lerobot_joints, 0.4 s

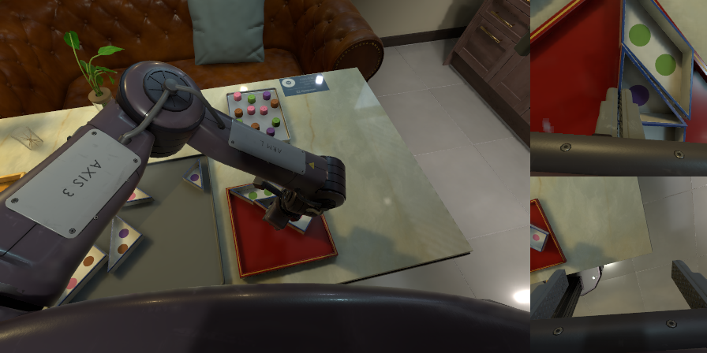R joints -15 146 11 83 -83 55 100, 456 -438 485, 1 0 -100, 0 -100 0, 110. L joints 86 -17 -126 81 -75 -12 68, 405 -28 45, 28 29 -92, 83 -55 7, 2. Torso joints 750. Base. Camera 122 -4 696, 52 -1 -86, -2 -100 0
{"right_j1.pos": -15.0, "right_j2.pos": 146.4, "right_j3.pos": 10.6, "right_j4.pos": 83.2, "right_j5.pos": -83.4, "right_j6.pos": 54.5, "right_j7.pos": 100.3, "right_grip.pos": 100, "left_j1.pos": 86.1, "left_j2.pos": -16.7, "left_j3.pos": -125.9, "left_j4.pos": 80.6, "left_j5.pos": -74.9, "left_j6.pos": -11.7, "left_j7.pos": 67.9, "left_grip.pos": 2, "t1.pos": 750.2, "forward.pos": 0.0, "left.pos": 0.0, "turn_left.pos": 0.0}

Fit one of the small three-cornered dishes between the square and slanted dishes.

{"right_j1.pos": -15.1, "right_j2.pos": 146.5, "right_j3.pos": 10.5, "right_j4.pos": 82.9, "right_j5.pos": -83.4, "right_j6.pos": 54.6, "right_j7.pos": 100.2, "right_grip.pos": 100, "left_j1.pos": 85.8, "left_j2.pos": -16.8, "left_j3.pos": -126.1, "left_j4.pos": 80.1, "left_j5.pos": -74.7, "left_j6.pos": -11.7, "left_j7.pos": 67.6, "left_grip.pos": 13, "t1.pos": 749.8, "forward.pos": -0.1, "left.pos": 0.1, "turn_left.pos": 0.0}
